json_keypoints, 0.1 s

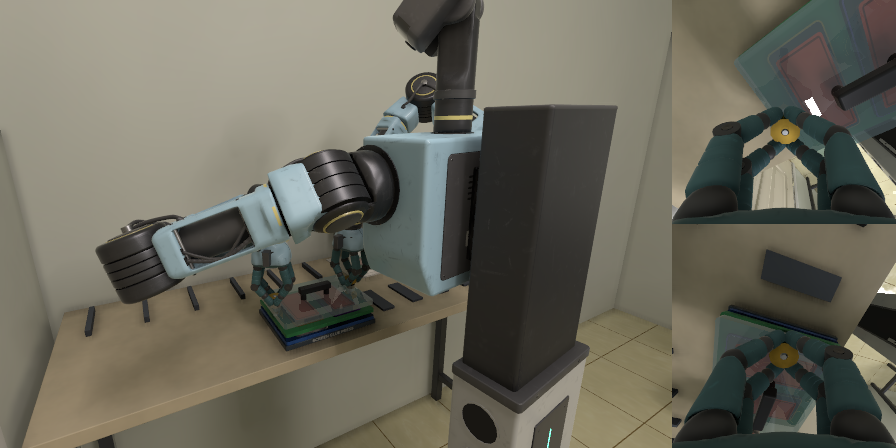R 326 5 885, 0 0 -100, -98 -19 0, 0, tips 19 -6 131, 19 8 131, -19 8 131, -19 -7 132. L 350 203 885, 0 0 -100, -64 -77 0, 0, tips 20 7 130, 19 -9 130, -19 -5 130, -19 9 130. Base. Camera -348 529 1267, 78 -56 -27, -59 -81 -1
{"right": {"points": [325.3, 4.7, 1005.2, 335.6, 6.9, 885.2, 316.0, 3.1, 885.1], "thumb": [19.4, -6.0, 131.0], "index": [18.6, 8.2, 130.8], "middle": [-18.6, 8.0, 131.1], "ring": [-18.6, -7.1, 131.6]}, "left": {"points": [350.6, 202.7, 1005.5, 344.0, 195.0, 885.5, 356.7, 210.4, 885.4], "thumb": [19.9, 7.2, 130.0], "index": [18.6, -8.9, 130.0], "middle": [-18.6, -4.6, 129.8], "ring": [-18.6, 9.0, 130.1]}, "base": [0.0, 0.0, 0.000]}

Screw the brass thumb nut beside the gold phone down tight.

{"right": {"points": [324.4, 5.0, 1005.9, 334.1, 1.1, 886.0, 315.6, 8.6, 885.9], "thumb": [18.2, 1.5, 127.7], "index": [18.6, -2.0, 125.4], "middle": [-18.6, -3.3, 125.6], "ring": [-18.6, 6.2, 124.7]}, "left": {"points": [350.4, 203.6, 1005.8, 341.1, 200.0, 885.8, 360.2, 205.6, 885.8], "thumb": [18.5, 2.7, 128.0], "index": [18.6, -0.9, 126.4], "middle": [-18.6, 3.3, 125.7], "ring": [-18.6, 0.8, 126.8]}, "base": [-0.1, 0.1, 0.000]}
